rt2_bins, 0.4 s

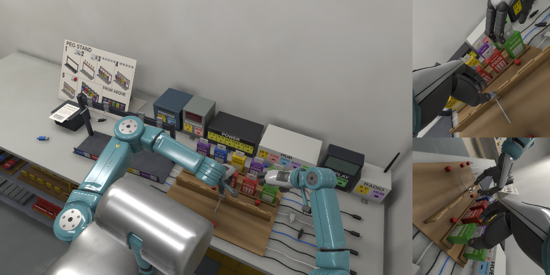R 624 -80 124, 37 15 -92, -23 97 7, 56, tips 15 11 125, 21 82 126, 4 82 126. L 530 60 99, 0 0 -100, -99 -16 0, 18, tips 16 -31 124, 22 -63 125, 5 -64 126. Base. Camera -29 -219 948, 60 39 -70, 59 -81 5

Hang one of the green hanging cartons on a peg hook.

0 133 130 114 128 128 128 107 128 128 128 128 128 128 128 128 128 128 129 118 128 128 128 208 128 128 128 128 128 128 128 128 128 128 128 128
